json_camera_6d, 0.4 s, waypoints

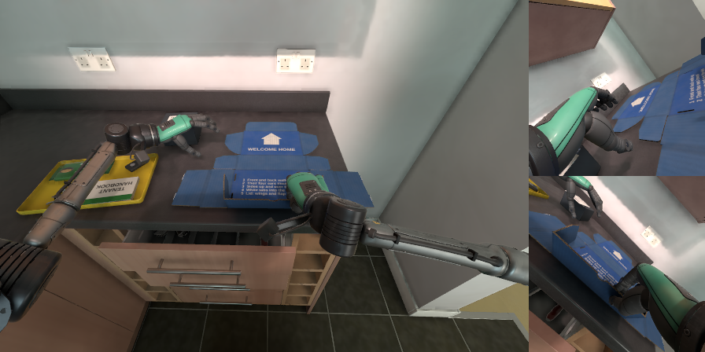R 69 62 512, -3 43 90, -18 -89 41, 0, tips 16 39 124, 21 52 126, 5 50 124, -12 46 121, -27 49 109. L -180 -108 653, 56 29 78, -62 77 16, 80, tips 15 1 125, 21 -94 126, 4 -94 125, -13 -95 122, -27 -92 108. Base. Head 2 40. Camera 455, 0 -72 -69
{"right": {"position": [0.069, 0.062, 0.512], "rotation": [-0.982, 0.157, -0.101, -0.185, -0.891, 0.414], "gripper": 0.000, "thumb": [0.016, 0.039, 0.124], "index": [0.021, 0.052, 0.126], "middle": [0.005, 0.050, 0.124], "ring": [-0.012, 0.046, 0.121], "little": [-0.027, 0.049, 0.109]}, "left": {"position": [-0.180, -0.108, 0.653], "rotation": [0.555, 0.570, -0.606, -0.619, 0.769, 0.157], "gripper": 0.080, "thumb": [0.015, 0.001, 0.125], "index": [0.021, -0.094, 0.126], "middle": [0.004, -0.094, 0.125], "ring": [-0.013, -0.095, 0.122], "little": [-0.027, -0.092, 0.108]}, "base": [0.000, 0.000, 0.000], "head": [0.037, 0.702]}

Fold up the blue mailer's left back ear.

{"right": {"position": [0.070, 0.002, 0.476], "rotation": [-0.983, 0.140, -0.121, -0.184, -0.818, 0.545], "gripper": 0.000, "thumb": [0.018, 0.072, 0.106], "index": [0.019, 0.028, 0.115], "middle": [0.005, 0.044, 0.120], "ring": [-0.012, 0.043, 0.119], "little": [-0.028, 0.049, 0.109]}, "left": {"position": [-0.168, -0.099, 0.674], "rotation": [0.489, 0.598, -0.635, -0.649, 0.736, 0.193], "gripper": 0.080, "thumb": [0.015, 0.000, 0.125], "index": [0.021, -0.095, 0.126], "middle": [0.004, -0.094, 0.125], "ring": [-0.012, -0.094, 0.122], "little": [-0.028, -0.095, 0.107]}, "base": [0.000, 0.000, 0.000], "head": [0.036, 0.701]}
